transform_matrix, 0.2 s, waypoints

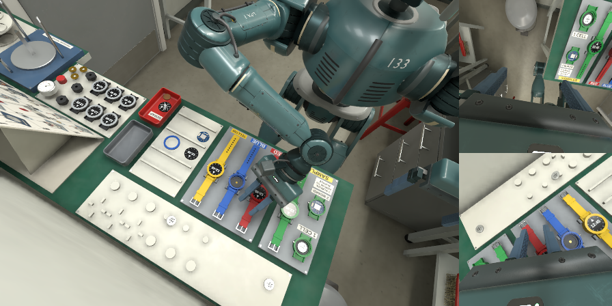R 489 -65 60, 59 -27 -76, -40 -92 2, 31. L 343 232 179, 0 0 -100, 0 -100 0, 110. Base. Camera 676 -68 622, -44 -17 -88, -51 85 9
right matrix: 0.702 -0.403 0.587 0.489 -0.295 -0.915 -0.275 -0.065 0.648 0.020 -0.761 0.060; gripper: 0.031
left matrix: 1.000 0.000 0.000 0.343 0.000 -1.000 0.001 0.232 0.000 -0.001 -1.000 0.179; gripper: 0.110
base: 0.000 0.000 0.000

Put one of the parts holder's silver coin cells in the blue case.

right matrix: 0.839 -0.270 0.472 0.567 -0.222 -0.962 -0.156 0.017 0.497 0.026 -0.868 0.058
left matrix: 1.000 0.000 0.000 0.343 0.000 -1.000 0.000 0.231 0.000 0.000 -1.000 0.178
